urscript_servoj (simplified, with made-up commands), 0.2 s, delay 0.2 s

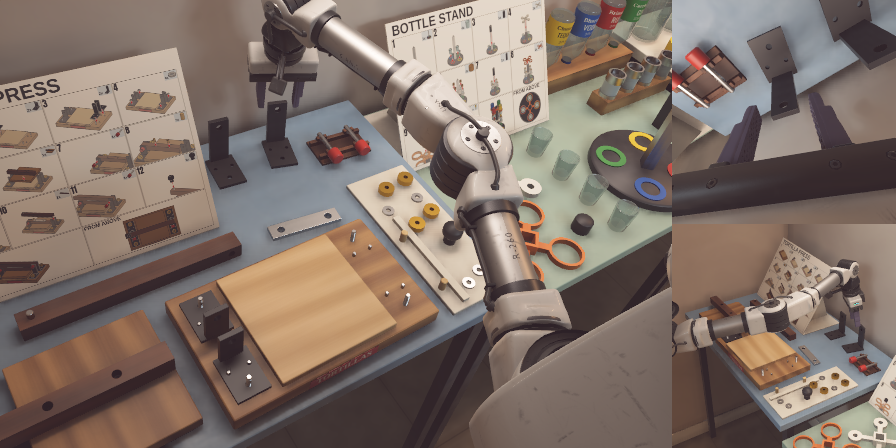R joints 28 99 -90 47 -92 87 -140, 965 -64 930, 21 -8 -98, 35 94 0, 50. Torso joints 563. Base. Camera 145 398 1666, 53 -41 -74, -50 -86 12
servoj([0.4826, 1.7341, -1.5623, 0.8185, -1.6013, 1.5186, -2.4477])
rq_move(139)
set_torso([0.563])
set_base([0.000, 0.000, 0.0000])

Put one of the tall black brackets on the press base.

servoj([0.4432, 1.7108, -1.5570, 0.6902, -1.6017, 1.4650, -2.6897])
